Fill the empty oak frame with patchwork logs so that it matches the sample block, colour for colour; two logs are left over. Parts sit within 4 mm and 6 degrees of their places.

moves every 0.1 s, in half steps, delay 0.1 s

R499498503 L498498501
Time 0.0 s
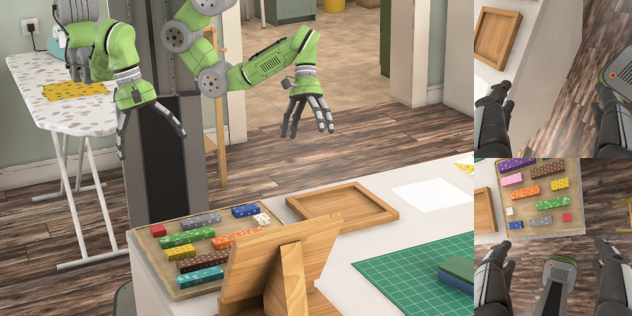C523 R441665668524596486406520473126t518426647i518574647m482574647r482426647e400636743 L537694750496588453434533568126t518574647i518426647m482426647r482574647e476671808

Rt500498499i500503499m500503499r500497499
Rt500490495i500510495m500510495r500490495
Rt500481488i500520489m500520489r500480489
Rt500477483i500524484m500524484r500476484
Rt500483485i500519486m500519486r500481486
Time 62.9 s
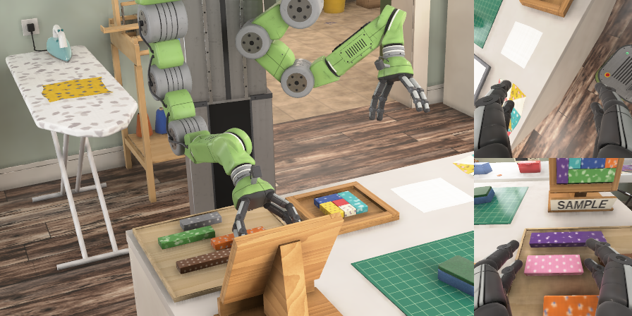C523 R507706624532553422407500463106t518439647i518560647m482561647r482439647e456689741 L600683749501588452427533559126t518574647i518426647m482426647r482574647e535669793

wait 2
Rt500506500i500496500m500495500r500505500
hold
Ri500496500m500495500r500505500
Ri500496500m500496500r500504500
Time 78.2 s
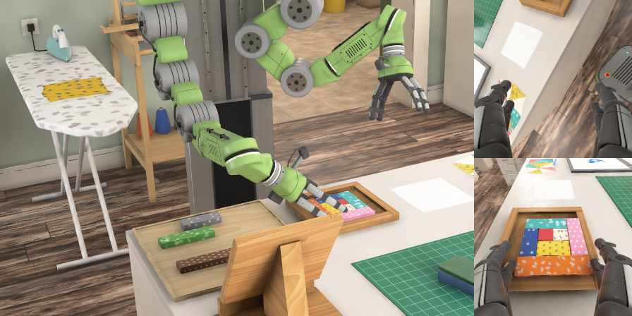C523 R539705659573563528537498407126t518425646i518575646m482572647r482428646e465669714 L600683749501588452427533559126t518574647i518426647m482426647r482574647e535668793

R499486503m500502499
R498470501m500501499r500499499
R491462500499508498500m500501499
R481462498499516498500
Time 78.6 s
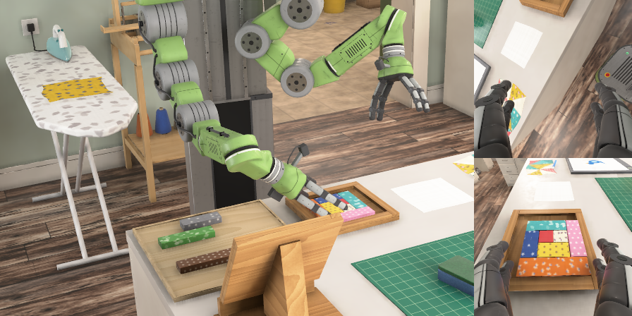C523 R539702659573563528537499407126t518422645i518577645m482576646r482424646e465669714 L600683749501588452427533559126t518574647i518426647m482426647r482574647e535668793

R467468497500526500500
R458472493500532500500
R448480491502536499500
R440482488502536499500
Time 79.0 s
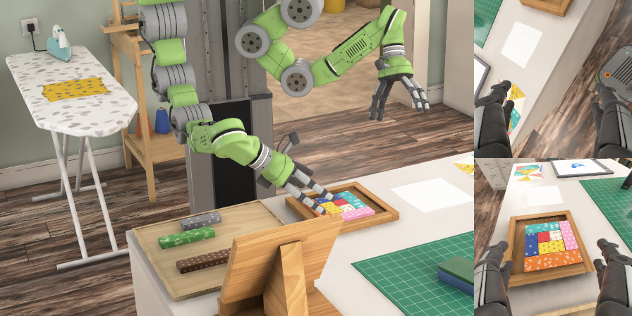C523 R533695658576563514520498402126t518423645i518577645m482577645r482424645e460673720 L600683749501588452427533559126t518574647i518426647m482426647r482574647e535668793

R432486486502538499500
R428488483500538500500
R423490481501536502500
R417492480501536502500
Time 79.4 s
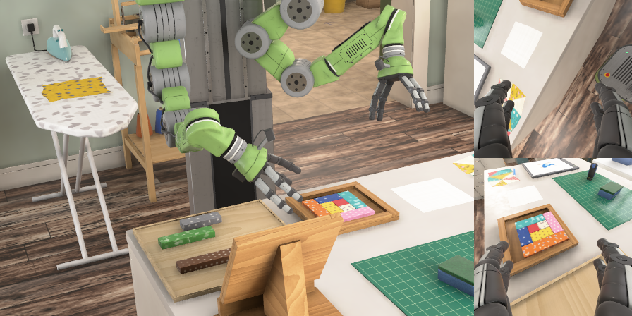C523 R519692654578563493491499400126t518423645i518577645m482577645r482423645e453679729 L600683749501588452427533559126t518574647i518426647m482426647r482574647e535668793

R415496479500536500500
R415498479500538500500
R413500480500538500500
R413502480500538500500
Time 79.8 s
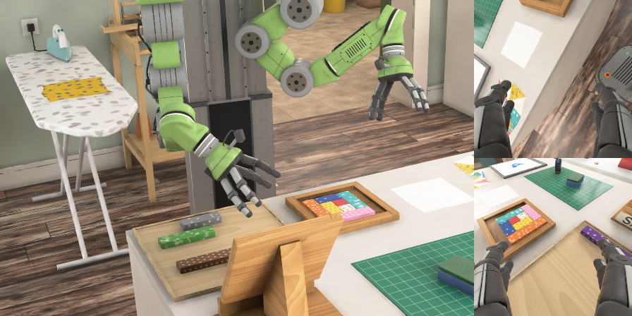C523 R501691648572563472465499406126t518423645i518577645m482577645r482423645e447682736 L600683749501588452427533559126t518574647i518426647m482426647r482574647e535668793

R415504479500536500500
R417506480501538502500
R423508481501538502500
R427508481500538500500
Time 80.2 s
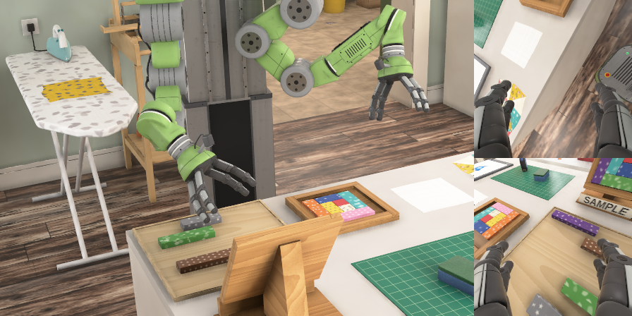C523 R482693643562563454441500419126t518423645i518577645m482577645r482423645e443684742 L600683749501588452427533559126t518574647i518426647m482426647r482574647e535668793

R435510484500538500500
R441512486501538502500
R449512488501538502500
R458514493501538502500
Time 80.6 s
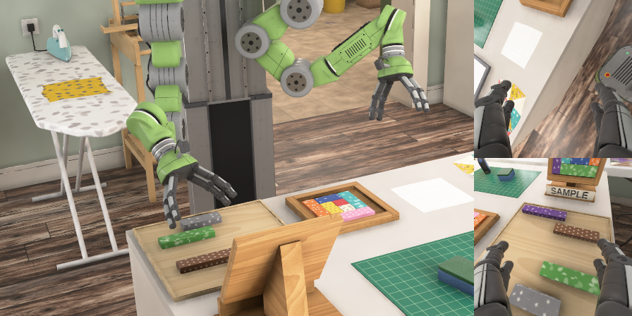C523 R468695638547564439421501439126t518423645i518577645m482577645r482423645e441686747 L600683749501588452427533559126t518574647i518426647m482426647r482574647e535668793

R470514495498536501500
R483514498498530501500
R491510500500518500500
R496504500
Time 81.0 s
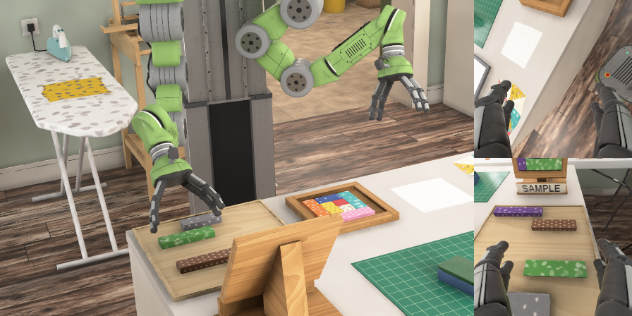C523 R460698636530564430408500461126t518423645i518577645m482577645r482423645e442688751 L600683749501588452427533559126t518574647i518426647m482426647r482574647e535669793

R498502501500502500500
hold
hold
hold
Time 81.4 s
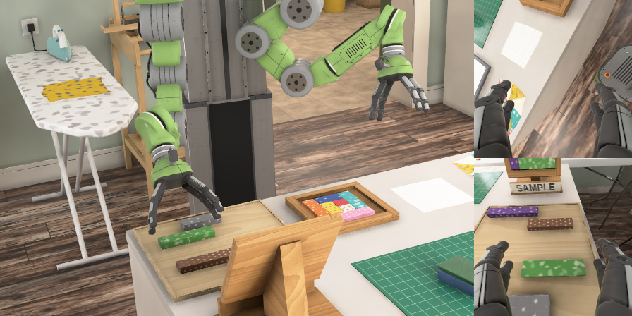C523 R460699636528564429407501464126t518423645i518577645m482577645r482423645e442688752 L600683749501588452427533559126t518574647i518426647m482426647r482574647e535668793

R501514502
R501528502500498500500
R501532502
R498526501
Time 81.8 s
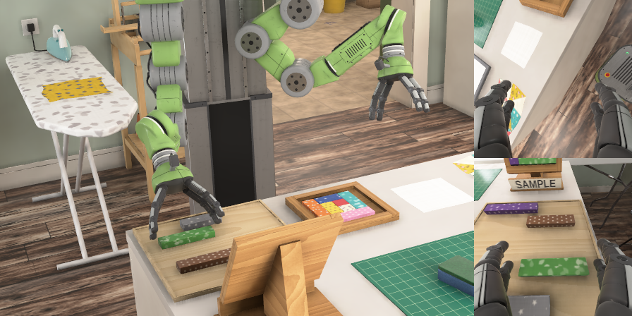C523 R460703636529565429407501463126t518423645i518577645m482577645r482423645e442689753 L600683749501588452427533559126t518574647i518426647m482426647r482574647e535669793

R499516503498500501500
R499508503
R501500502500500500500
hold
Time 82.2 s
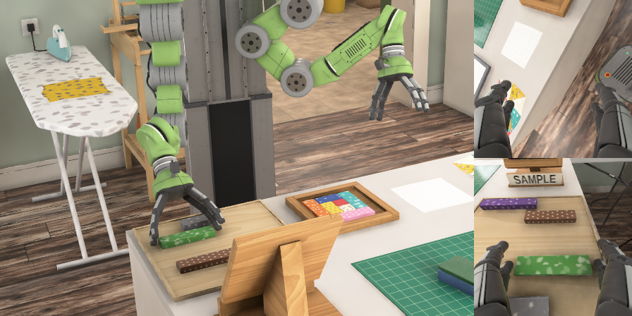C523 R460706636528564429407500463126t518423645i518577645m482577645r482423645e442690754 L600683749501588452427533559126t518574647i518426647m482426647r482574647e535668793

hold
R499500503
hold
hold
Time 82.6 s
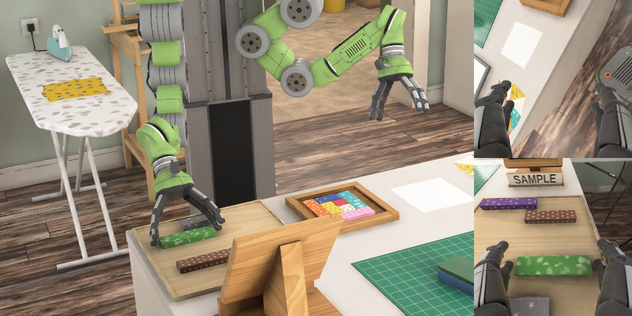C523 R460706636528564429407500463126t518423645i518577645m482577645r482423645e442690754 L600683749501588452427533559126t518574647i518426647m482426647r482574647e535668793

Rt500505502i500499501m500497501r500502501
Rt500507502i500496502m500495502r500504502
hold
Ri500495501m500496500r500504500
Rt500501500i500496500m500497500r500504500
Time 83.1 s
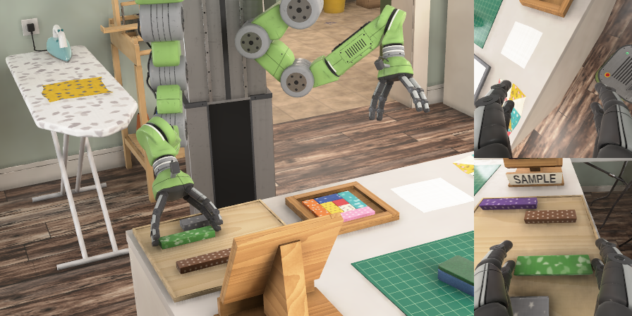C523 R460706636528564429407500463126t518429647i518574646m482573647r482426647e442690754 L600683749501588452427533559126t518574647i518426647m482426647r482574647e535668793

Rt500506502i500489503m500490503r500510503
R499496503t500514504i500478506m500478506r500522506
R499484503t500499499i500501499m500499500r500501500
R502472504i500508497r500500499
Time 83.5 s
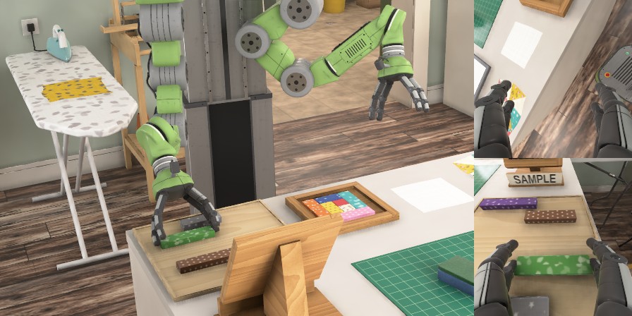C523 R460706636528565429407500463104t518439649i518558651m482569648r482430647e442690754 L600683749501588452427533559126t518574647i518426647m482426647r482574647e535668793

R514464509m500500499
R532460517
R558462533t500499500
R579468545
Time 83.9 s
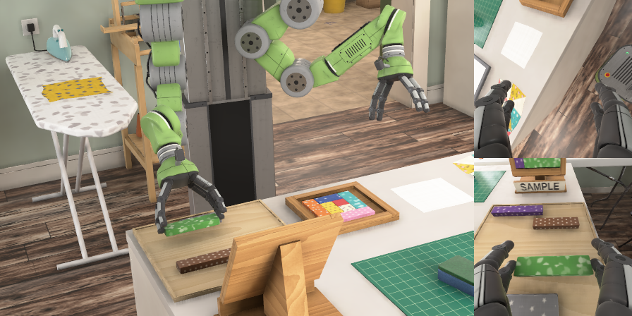C523 R465698638528564429407500463123t518430646i518569647m482571646r482429646e443688754 L600683749501588453427533559126t518574647i518426647m482426647r482574647e535669793

R594476551
R597482553m500498501r500502501
R598490555
R598494555
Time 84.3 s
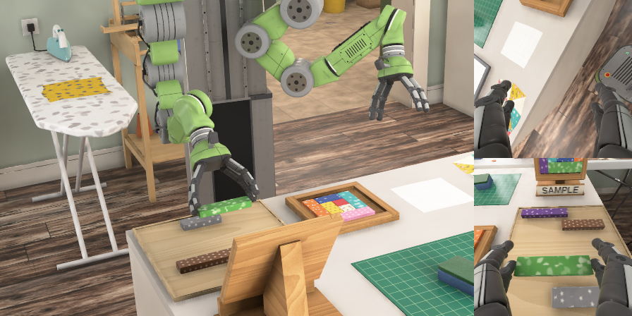C523 R484694649528564429407500463124t518430646i518570647m482571646r482429646e446688759 L600683749501588453427533559126t518574647i518426647m482426647r482574647e535669793

R600496554
R598498555m500497501r500503501
R598500555
R598502555e522502495
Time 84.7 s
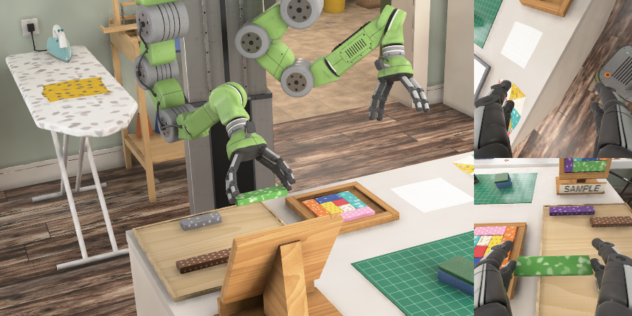C523 R506694661528564429407499463124t518430646i518570647m482571646r482429646e448687762 L600683749501588453427533559126t518574647i518426647m482426647r482574647e535669793

R600506554e528502492
R598510555e532500492
R595512552m500497501e535496493
R588516549r500503501e537496494
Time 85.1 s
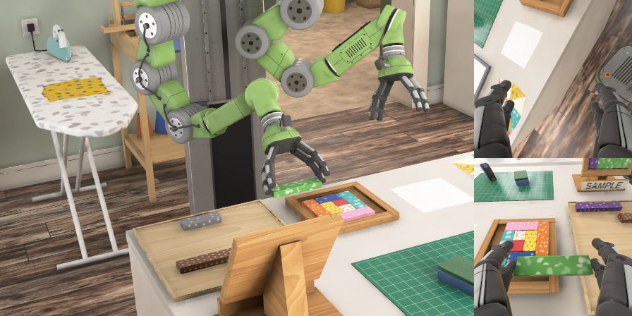C523 R527695672528564429407499463124t518430646i518570647m482571646r482429646e454687761 L600683749501588452427533559126t518574647i518426647m482426647r482574647e535669793

R570520540e530498498
R550522531m500496501r500504501e522502500 Le500498500
R526514516
hold
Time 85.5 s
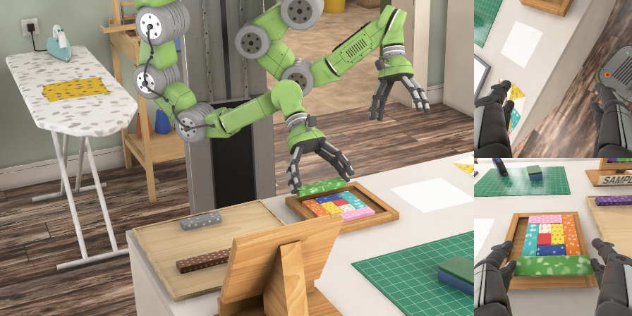C523 R541700680528564429407499463124t518430646i518570647m482570646r482429646e461687760 L600683749501588452427533559126t518574647i518426647m482426647r482574647e535669793

hold
R496498502r500504502
hold
hold
hold
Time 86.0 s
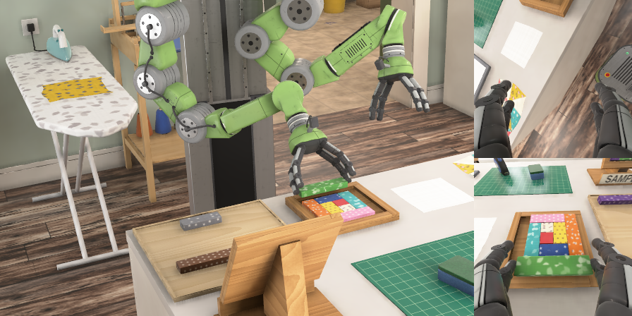C523 R541700680528564429407500463124t518430646i518570647m482570646r482429647e461687760 L600683749501588452427533559126t518574647i518426647m482426647r482574647e535668793

R499508503e495490503
R499518503500502500500e493492504
R499516498
R500510496
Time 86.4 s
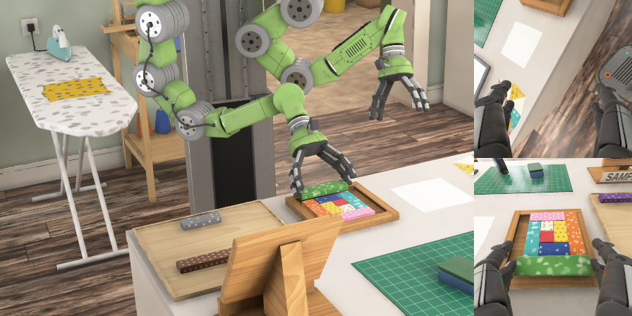C523 R542703680528565429407500464124t518430646i518570647m482570646r482429647e461686760 L600683749501588452427533559126t518574647i518426647m482426647r482574647e535668793

R500504496m500496502r500505501
R498506501
R496504502
R494502501m500495501
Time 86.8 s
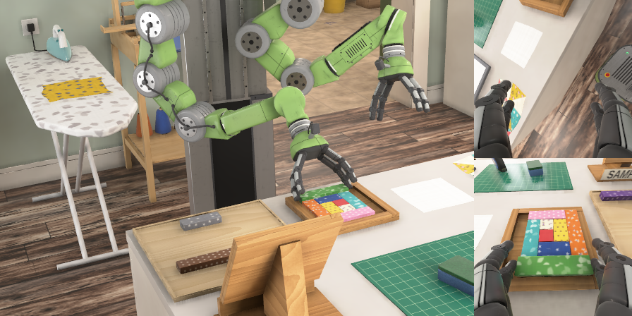C523 R542704679528565429407500464124t518430646i518570647m482571647r482430647e461686760 L600683749501588452427533559126t518574647i518426647m482426647r482574647e535668793

R496502500499500503500
R498502501m500495501r500504501
Rm500495501
R498500501498500501500
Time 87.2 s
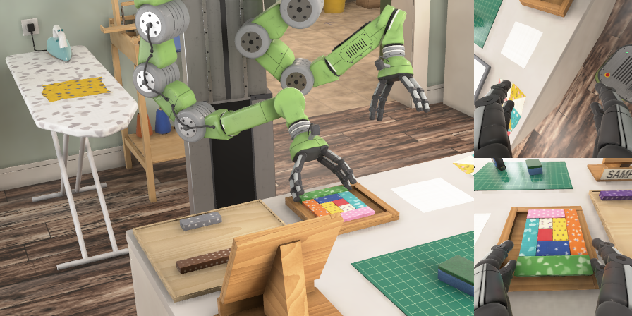C523 R542705679527565429407498464124t518430646i518570647m482570646r482430647e461686760 L600683749501588452427533559126t518574647i518426647m482426647r482574647e535668793

hold
Rm500495502
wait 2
Rt500495499i500506499m500501501r500499501
R499500503t500489496i500511496m500508497r500492497
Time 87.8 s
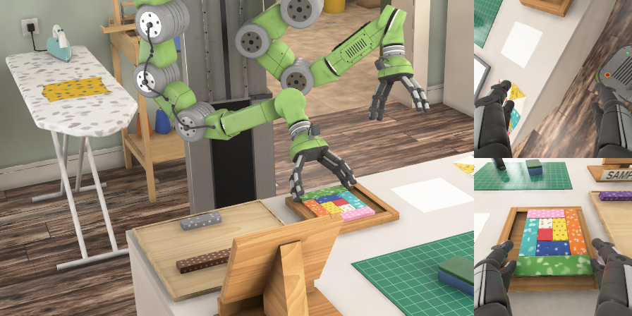C523 R542705679526564428407498464124t518430646i518570647m482570647r482430646e461687760 L600683749501588452427533559126t518574647i518426647m482426647r482574647e535668793

Rt500485492i500515492m500516492r500484492
R498498501t500483489i500517489m500520488r500480488
R496484502i500513491
R496470500
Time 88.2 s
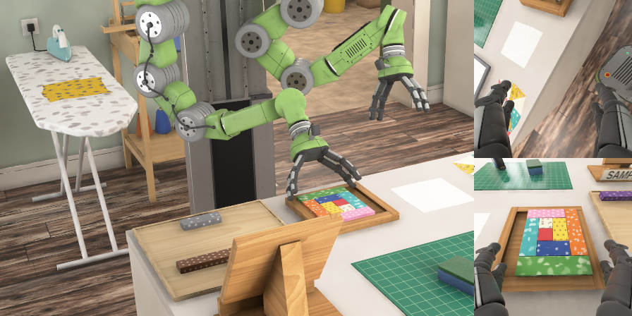C523 R542705679526564428407498464126t518411637i518588638m482588638r482412638e461687760 L600683749501588452427533559126t518574647i518426647m482426647r482574647e535668793

R493460490502500499500
R486458473503500501500
R474462450505500502500
R464470431505500502500
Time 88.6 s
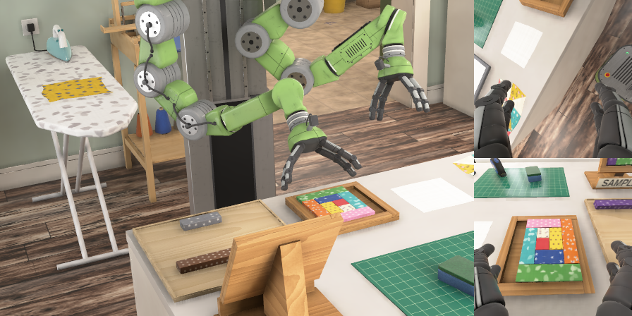C523 R540697675527565429407498463126t518407634i518592634m482593635r482407634e462685758 L600683749501588452427533559126t518574647i518426647m482426647r482574647e535668793

R459478416505500502500
R456484410505500502500
R452490408504500500500
R452494408504500500500
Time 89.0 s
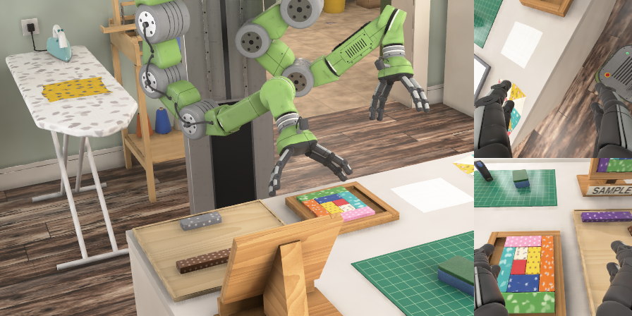C523 R531693657526569432407498463126t518407634i518592634m482593634r482407634e465681750 L600683749501588452427533559126t518574647i518426647m482426647r482574647e535668793

R453498409504500500500
R453500409503500501500
R453504409503500501500
R455506408504500503500
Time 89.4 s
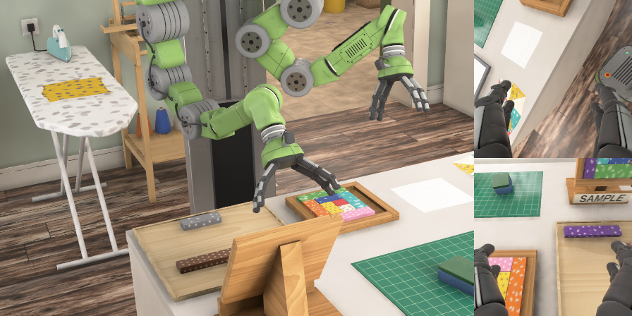C523 R522693637525571435407499463126t518407634i518592634m482593634r482407634e465677739 L600683749501588452427533559126t518574647i518426647m482426647r482574647e535668793

R455508408504500503500
R456512410504500500500
R456516415504500500500
R460518422504500500500
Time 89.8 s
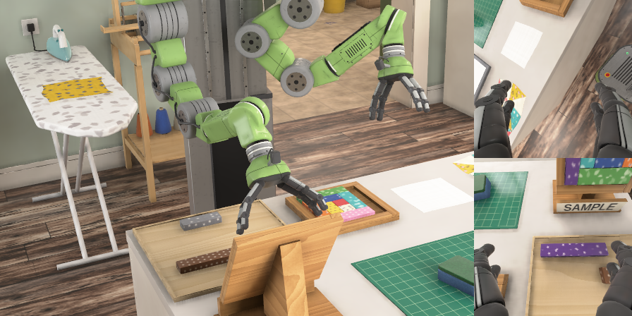C523 R512696617525574438407500463126t518407634i518592634m482593634r482407634e465671725 L600683749501588452427533559126t518574647i518426647m482426647r482574647e535668793

R469522440504500500500
R479522459504500503500
R489516479
hold
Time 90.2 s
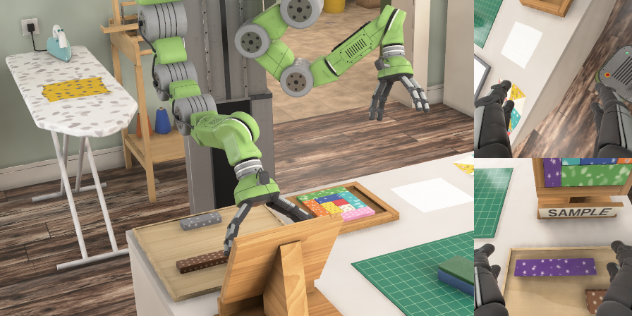C523 R506700605524577441407500462126t518407634i518592634m482593634r482407634e464665714 L600683749501588452427533559126t518574647i518426647m482426647r482574647e535668793

hold
R499498503
hold
hold
R498516501
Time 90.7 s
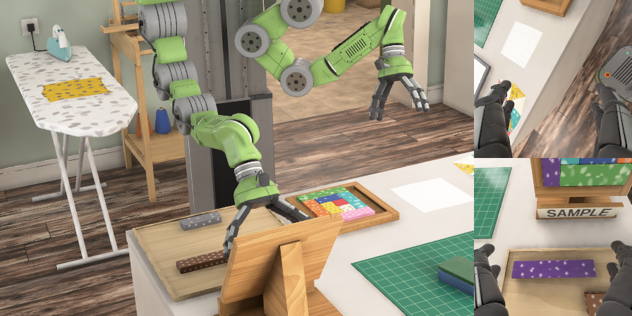C523 R506701604524577440407500463126t518407634i518592634m482593634r482407634e464664713 L600683749501588452427533559126t518574647i518426647m482426647r482574647e535668793

R500532500
R499536503
R499526503
R499518503
